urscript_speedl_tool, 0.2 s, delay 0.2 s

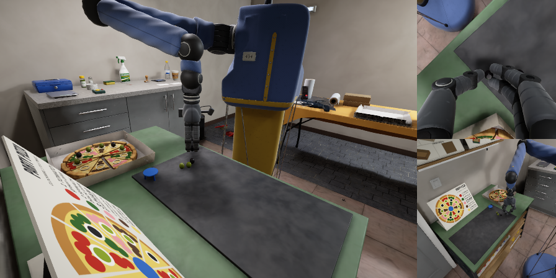R -60 347 714, 0 100 -1, 8 -1 -100, 8, tips 0 -15 176, 15 16 178, -15 15 178. Base. Camera 394, 1 41 91, 100 -2 0

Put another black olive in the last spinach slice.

speedl(in_tool([-0.205, 0.003, -0.066, 0.00, 0.00, 0.04]), a=5)
rq_move(247)
set_thumb([0.000, 0.000, 0.000])
set_index([0.000, 0.000, 0.000])
set_middle([0.000, 0.000, 0.000])
set_base([0.000, 0.000, 0.00])
